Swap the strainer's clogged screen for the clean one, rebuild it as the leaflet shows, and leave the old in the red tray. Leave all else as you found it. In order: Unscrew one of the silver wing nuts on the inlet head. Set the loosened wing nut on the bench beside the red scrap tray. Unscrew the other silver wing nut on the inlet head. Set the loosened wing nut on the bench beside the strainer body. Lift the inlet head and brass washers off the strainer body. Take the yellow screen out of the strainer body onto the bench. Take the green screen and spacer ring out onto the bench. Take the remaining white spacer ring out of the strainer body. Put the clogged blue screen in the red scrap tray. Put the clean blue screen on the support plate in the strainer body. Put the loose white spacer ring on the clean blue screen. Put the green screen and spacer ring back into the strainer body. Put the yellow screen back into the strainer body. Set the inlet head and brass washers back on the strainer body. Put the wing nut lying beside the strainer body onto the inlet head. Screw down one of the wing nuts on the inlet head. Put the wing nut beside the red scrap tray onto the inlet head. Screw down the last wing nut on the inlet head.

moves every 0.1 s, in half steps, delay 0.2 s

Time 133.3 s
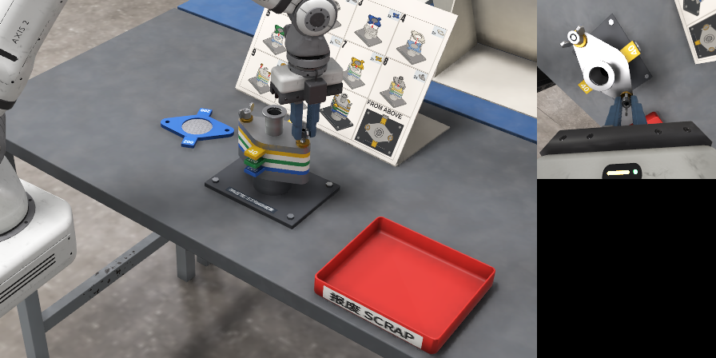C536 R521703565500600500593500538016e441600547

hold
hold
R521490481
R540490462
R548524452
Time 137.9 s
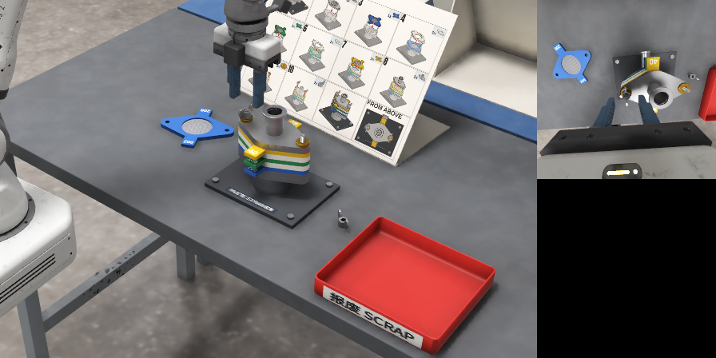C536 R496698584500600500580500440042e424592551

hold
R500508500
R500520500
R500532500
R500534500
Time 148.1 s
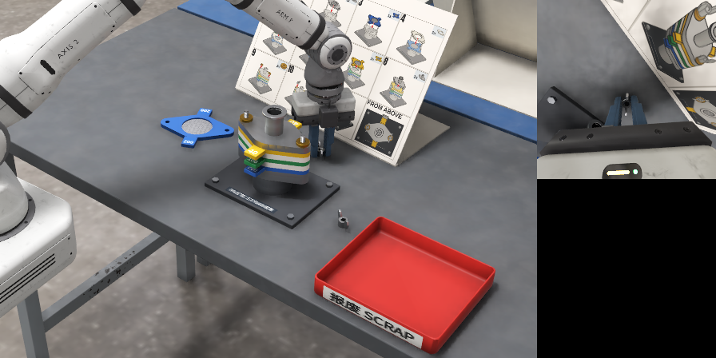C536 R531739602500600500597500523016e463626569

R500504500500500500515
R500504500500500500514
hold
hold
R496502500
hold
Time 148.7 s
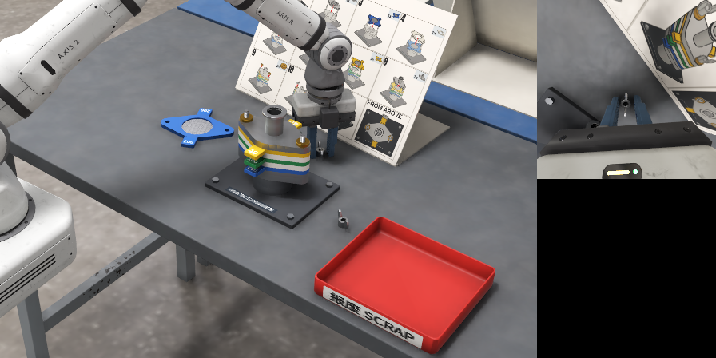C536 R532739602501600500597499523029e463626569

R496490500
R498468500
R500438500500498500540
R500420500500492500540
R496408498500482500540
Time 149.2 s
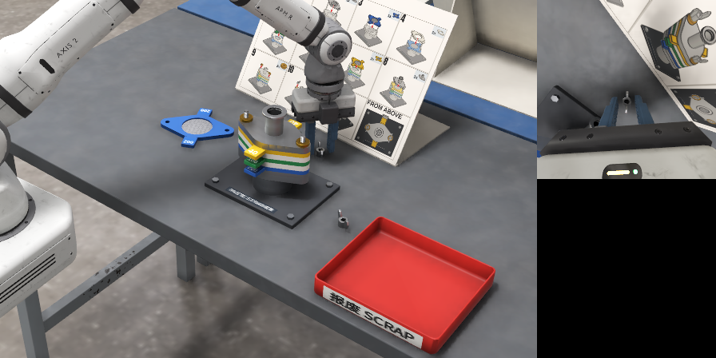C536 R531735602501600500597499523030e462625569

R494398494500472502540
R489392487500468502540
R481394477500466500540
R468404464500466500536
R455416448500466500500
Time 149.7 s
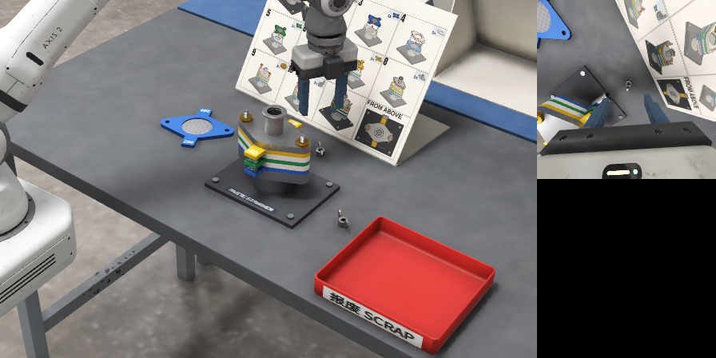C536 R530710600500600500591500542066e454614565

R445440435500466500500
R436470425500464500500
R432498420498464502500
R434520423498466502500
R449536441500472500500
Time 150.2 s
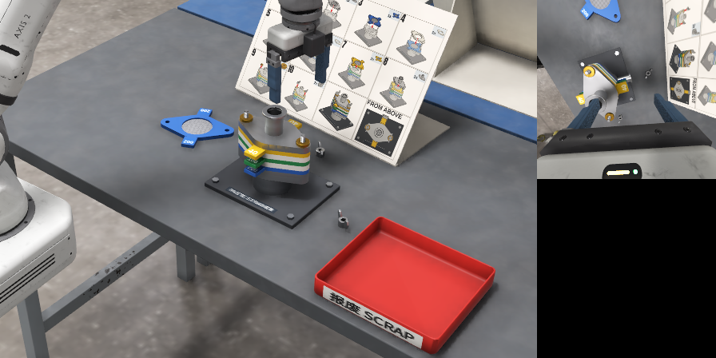C536 R517694585501600501573499568098e439599554

R473550471500484500500
R492546492
R500526500498498502500
hold
R500498500
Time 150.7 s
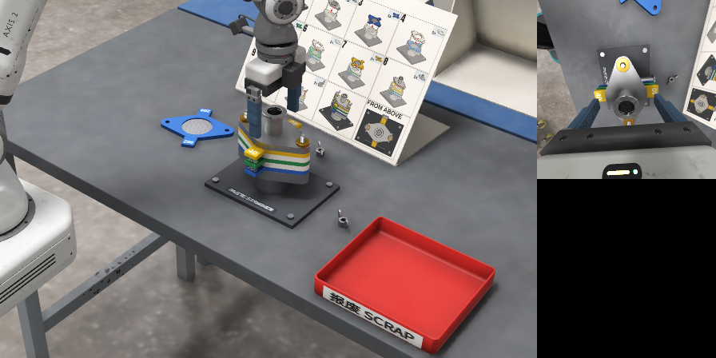C536 R508704575500600500561500579098e433595549

hold
R500512500
R498530498
R498538498
R502528500
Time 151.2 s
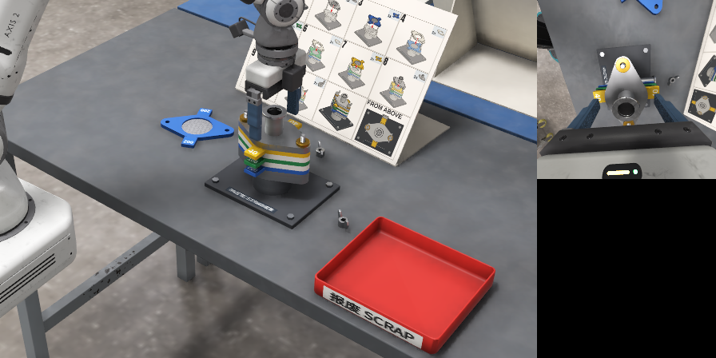C536 R508706575500600500560500580098e434596550

R500512500
hold
hold
R500500500500500500460
R500500500500500500460
R500500500500500500460
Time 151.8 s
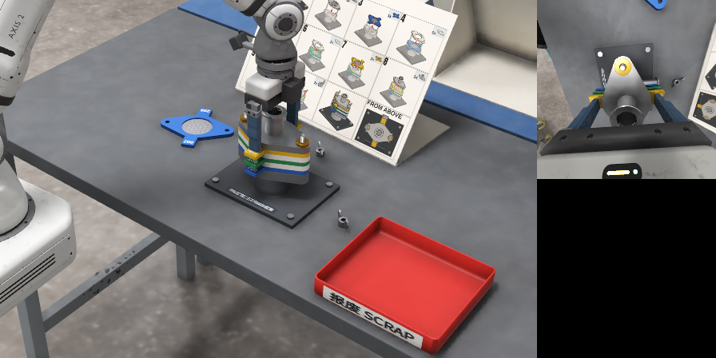C536 R508711575500600500560500580098e437598551

R500500500500500500460
R500500500500500500460
R500500500500500500490
R500500500500500500490
R500500500500500500490
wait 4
R498490500
R498480500
R500464500
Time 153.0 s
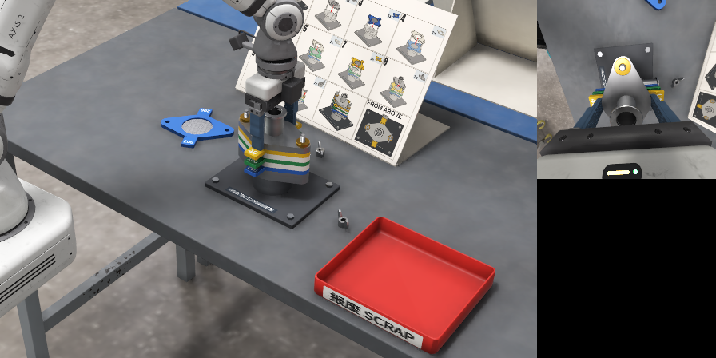C536 R508711575500600500560500580083e437598551

R500454500
R500450500
R500458500
R500474500
hold
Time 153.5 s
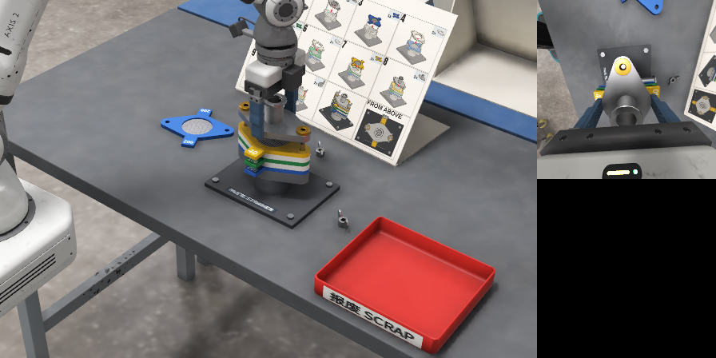C536 R508704575500600500560500580083e433596549

hold
R524486497
R552480495
R586482492
R603494491
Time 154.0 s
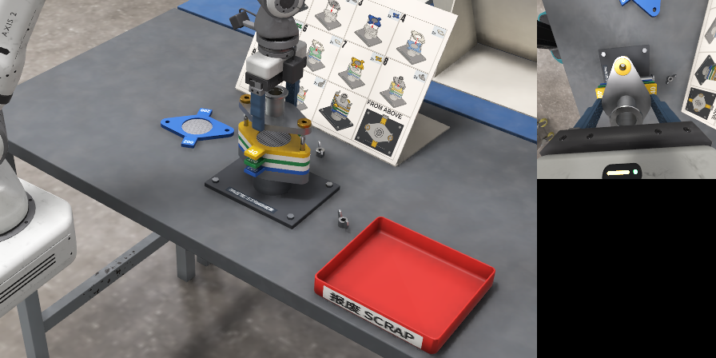C536 R509700575500600500560500580083e433595549

R607512489
R601532491
R588556492
R576572494
R568584493
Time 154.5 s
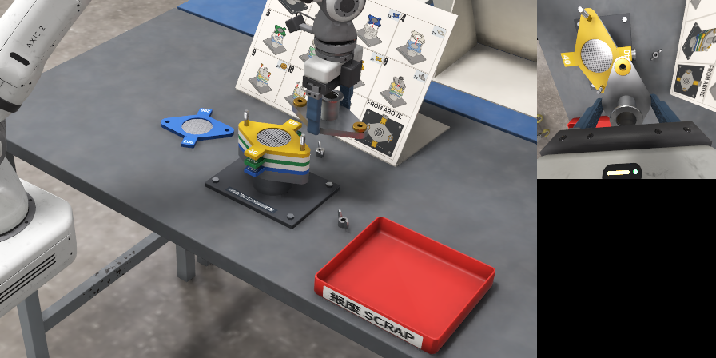C536 R534702573499600500560501580083e452608551

R568584493
R566584495
R560582495
R542574496
R522560497
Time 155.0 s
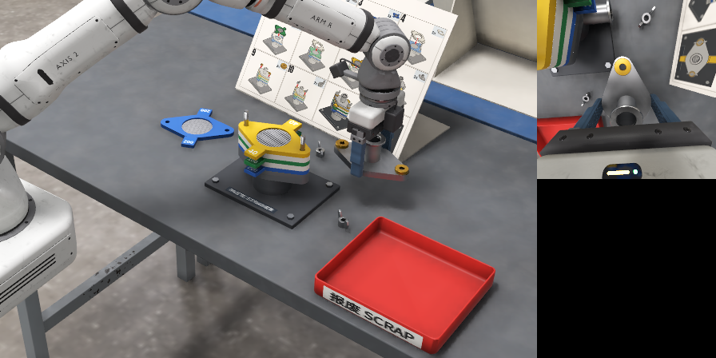C536 R553724572499600500560501580083e470628553

R508536500
R500516500
R500502500
R498502500500500500514
R498502500500500500513
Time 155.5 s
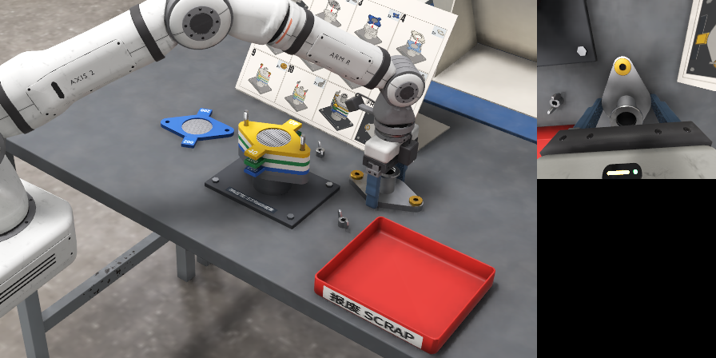C536 R560739571500600500560500580083e477640553

hold
hold
hold
hold
R500486500
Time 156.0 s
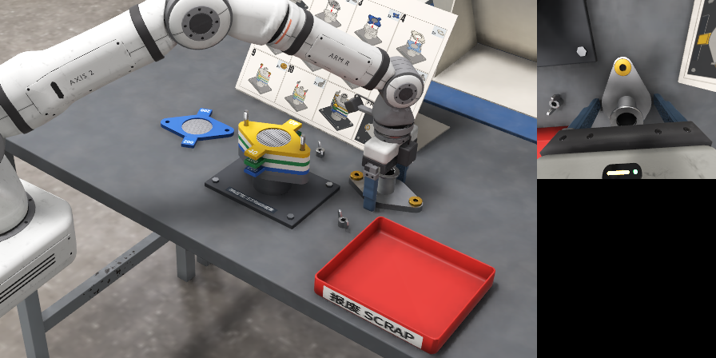C536 R559739571500600500560500580096e477640553

R500470500500502500460
R500444500500508500460
R496426502500518500460
R480420507500540500500
R459424514500562500460
R441432519500574500462
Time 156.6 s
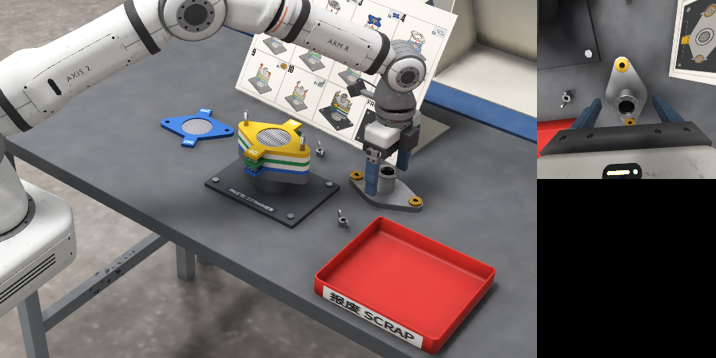C536 R559729571500600500565500576087e475635553

R433440523500576500500
R427448524500576502500
R423452526500576502500
R418462530500576502500
R414470530500576500500
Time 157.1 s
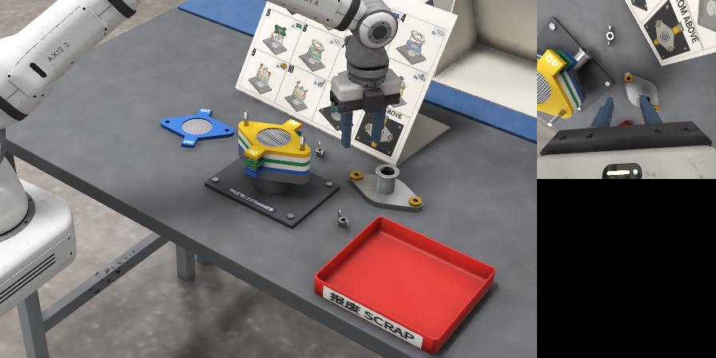C536 R543711577500600500599500517040e458614554

R414480530500576500500
R414488528500574502500
R431502525502562502500
R451512518502544500500
R474512509500524500500
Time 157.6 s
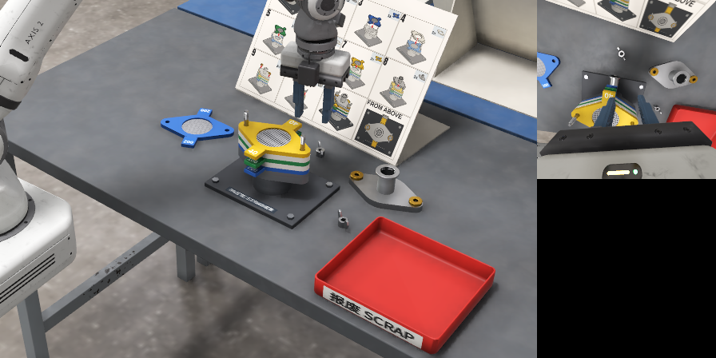C536 R523705583501600500591499458040e445604555

hold
hold
hold
R500516500
R500532502500500502500
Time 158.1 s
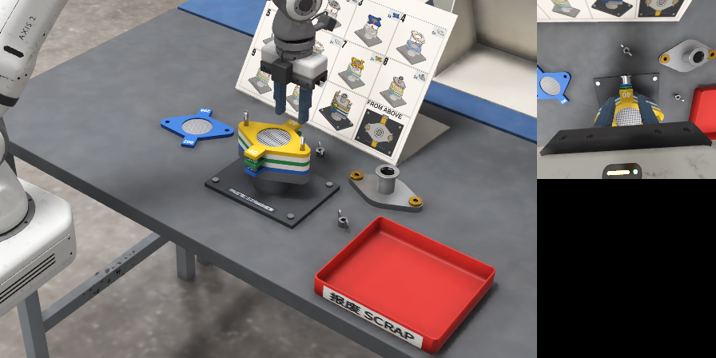C536 R516707586501600500580499440040e441601556

R500532502
R502518502
R500506500
hold
hold
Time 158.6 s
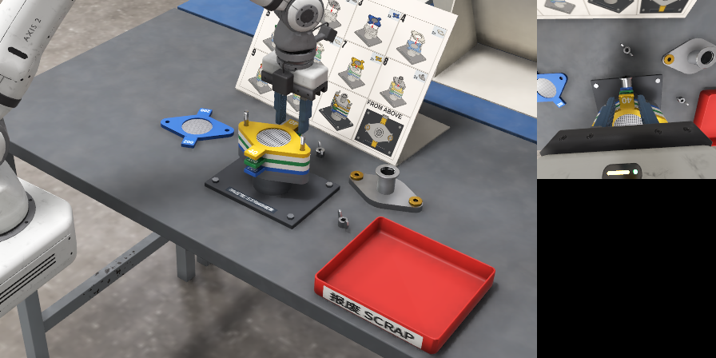C536 R516713586500600500580500440040e444603557

R500500500500500500460
hold
hold
hold
hold
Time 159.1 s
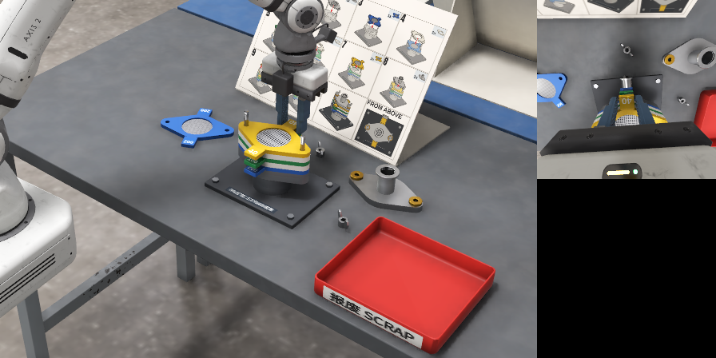C536 R516713586500600500580500440027e444604557

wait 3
R500488500
R500476500
R498460498
R498454498
R500454500
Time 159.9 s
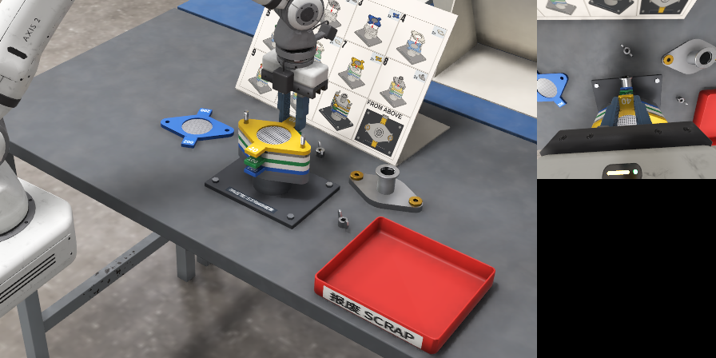C536 R516711586500600500580500440025e443603556

R500462500
R500476500
hold
hold
hold
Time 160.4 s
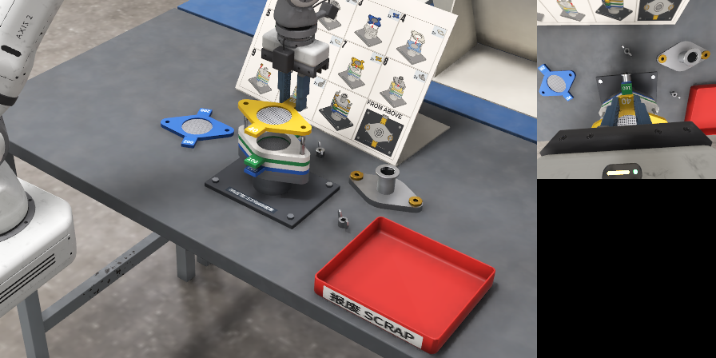C536 R516701586500600500580500440025e440600555

R472492505
R443484511
R411484518
R395494519
R391508521
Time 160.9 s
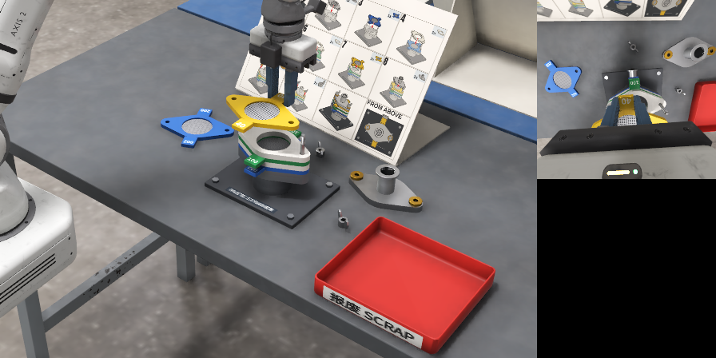C536 R506699588500600500580500440025e432596554

R395520521
R409550517500502502500
R423578514
R433594513
R433594513
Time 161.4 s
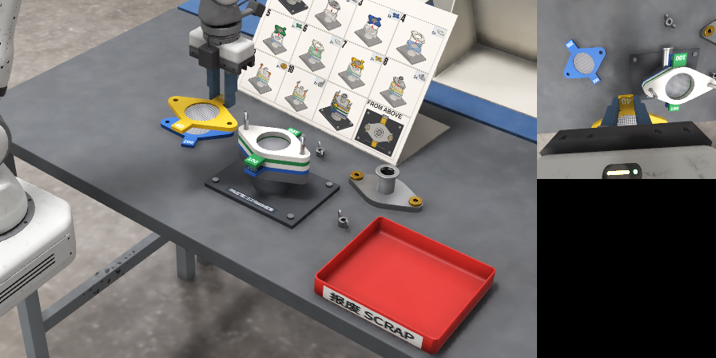C536 R483706592500600500579500439025e420591553

R433592513
R437590513
R455582510
R474568505
R490544501
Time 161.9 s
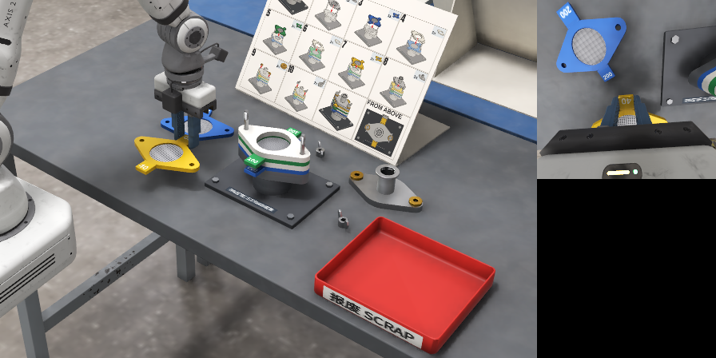C536 R466731595500600500579500439025e424594562

R498524500
hold
R500502498500500500514
R500502498500500500513
hold
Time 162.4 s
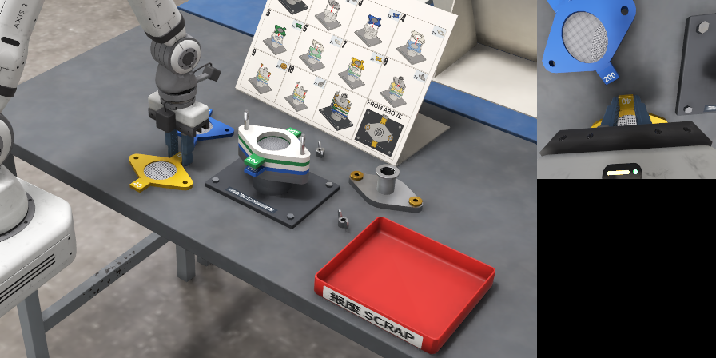C536 R464739595500600500579500439025e430599567

hold
hold
hold
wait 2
R500492502
R502478500500500500503
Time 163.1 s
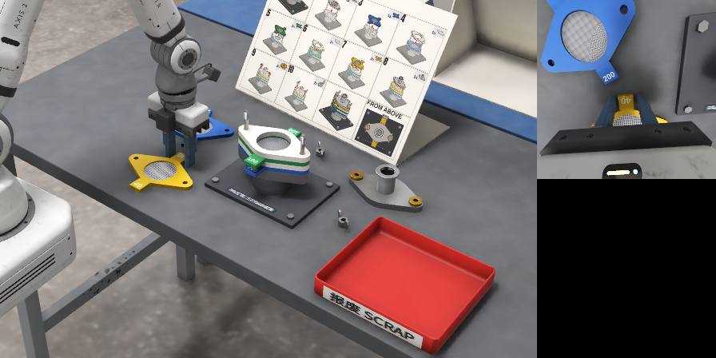C536 R464739595500600500579500439038e430599567

R514450499500500500503
R528424493
R544408492
R555404489
R561402487
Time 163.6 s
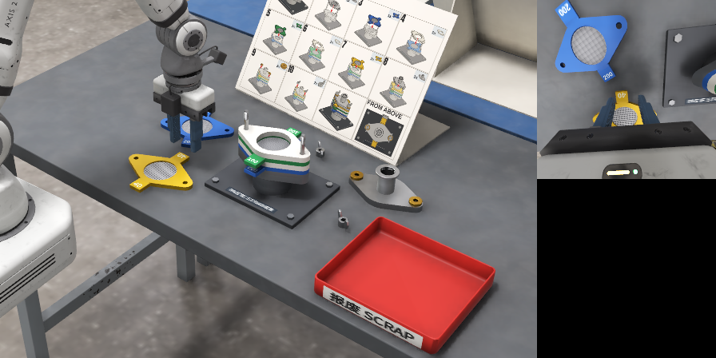C536 R468727595500600500579500439041e425595562

R565404487
R571410486
R579426484
R593460481
R605496479
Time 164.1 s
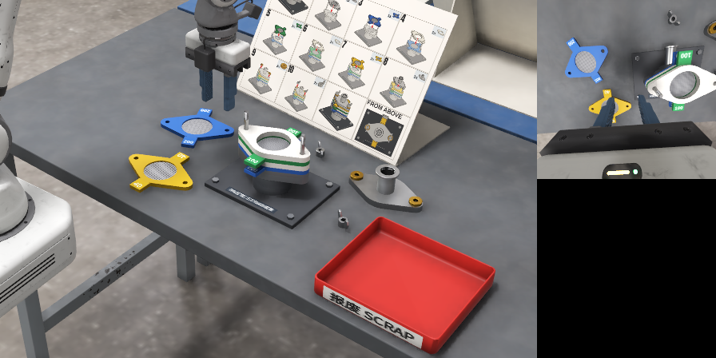C536 R485703592500600500579500439041e420591553

R611526480
R605538481
R581542484
R555540489
R526526495
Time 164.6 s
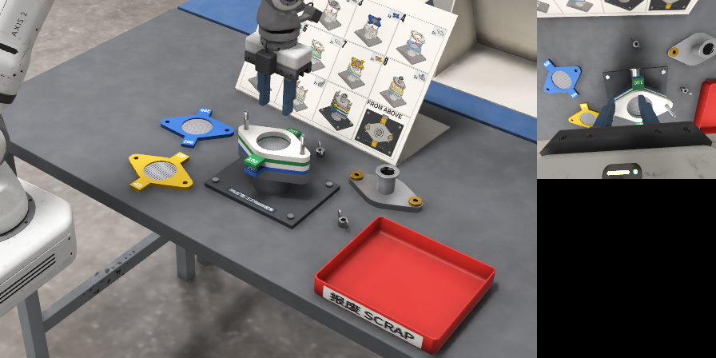C536 R511705587499600500579501439041e436598555

R510510499
R500502500
hold
hold
hold
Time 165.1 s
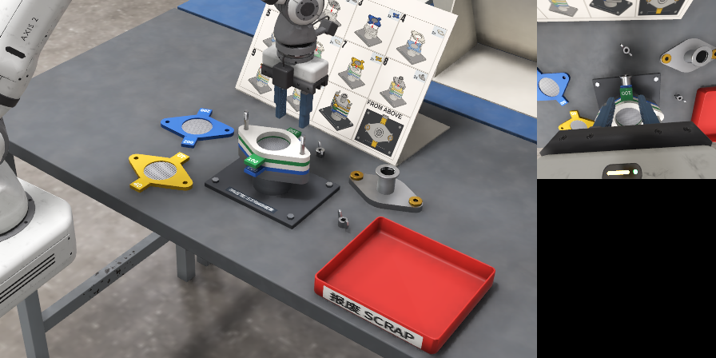C536 R516709586500600500579500439041e443602556

R500512500
R500526500500498500500
R500536500
R500532500
R500522500
R500514500
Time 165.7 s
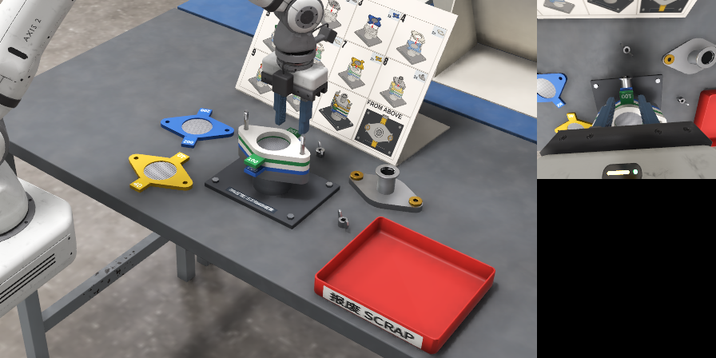C536 R516714586500600500580500440041e445604557

hold
hold
R500498500500500500460
hold
R500500500
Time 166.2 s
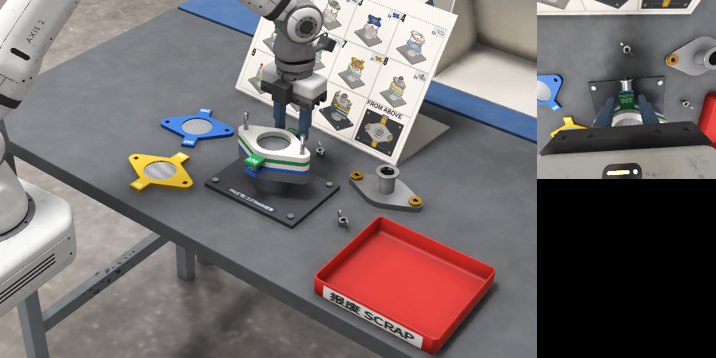C536 R516717586500600500580500440041e446605557

hold
hold
hold
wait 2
R500490500
R500478500
